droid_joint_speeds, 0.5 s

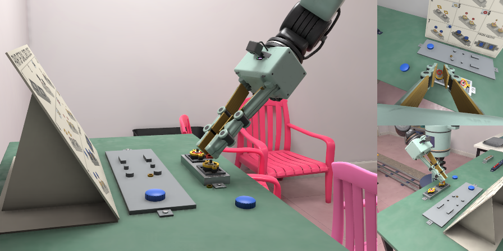R joints -30 58 88 70 46 49, 733 661 76, -17 68 -71, 97 23 -1, 21. Torso joints 147. Camera -75 957 293, 94 -28 -21, -29 -96 2

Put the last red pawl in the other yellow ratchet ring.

[0.00, 0.02, -0.01, 0.00, 0.00, -0.01, 1.00, 0.000]
